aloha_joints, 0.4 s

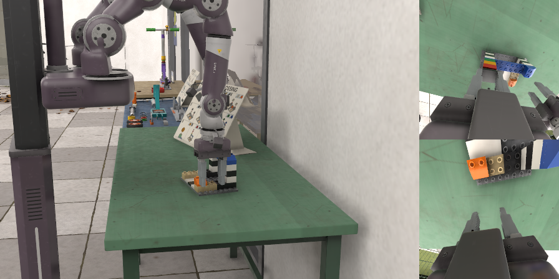R joints 11 45 41 99 1 -5 -104, 337 -244 64, -1 0 -100, 100 2 -1, 48. L joints -30 44 23 87 0 25 31, 424 -23 165, 0 0 -100, 3 -100 0, 31. Torso joints 790. Base. Camera -101 -1500 480, 32 92 -22, 95 -33 0
[-0.526, 0.768, 0.399, 1.527, 0.006, 0.441, 0.546, 0.33, 0.195, 0.792, 0.710, 1.736, 0.023, -0.088, -1.812, 0.51, 0.790, 0.000, 0.000, 0.000]

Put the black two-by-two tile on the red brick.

[-0.523, 0.771, 0.397, 1.522, 0.006, 0.445, 0.543, 0.00, 0.195, 0.792, 0.709, 1.735, 0.023, -0.087, -1.813, 0.51, 0.790, 0.000, 0.000, 0.000]
